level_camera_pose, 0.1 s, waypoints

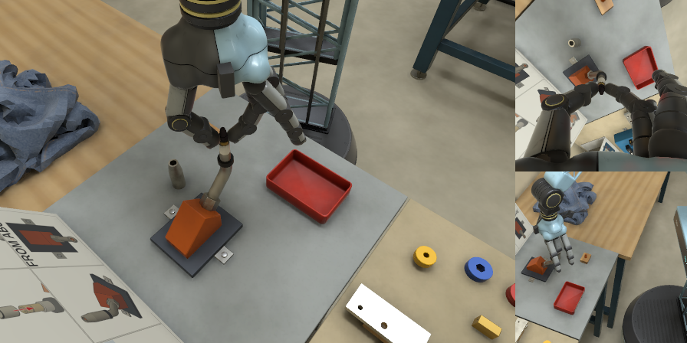R -45 377 346, 0 100 0, 96 0 27, 9, tips 0 -17 175, 30 95 176, 0 16 177, -30 100 175. Camera 564, 1 80 59, 100 -1 0
R489594336500600500596500527009t500500500i500500500m500500500r500500500

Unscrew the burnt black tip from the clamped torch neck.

R489594337500600501600500502009t500499499r500499500
